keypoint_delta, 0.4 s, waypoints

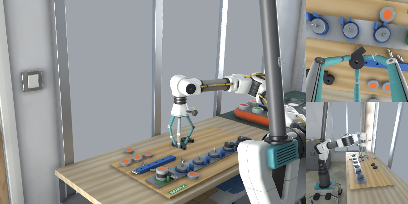R 134 648 1533, 3 100 0, -94 3 -34, 37, tips 0 -25 199, 21 13 199, -21 13 199. Base. Camera 742, 0 28 96, 100 -1 0

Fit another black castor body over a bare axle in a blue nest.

R564501466470501521531500489t500512497i484490495m516490495 B500500500
